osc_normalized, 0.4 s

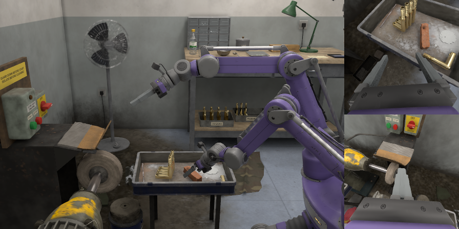R 694 -158 571, 83 23 -50, 27 -96 0, 0. L 443 -336 153, 41 -54 -74, -80 -60 0, 80. Camera 524 1063 971, 1 -94 -34, -100 -1 0

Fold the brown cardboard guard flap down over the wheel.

[0.323, 0.451, -0.017, 0.000, 0.000, 0.000, 0.97, 0.037, 0.148, 0.037, -0.004, 0.000, 0.012, -1.00]
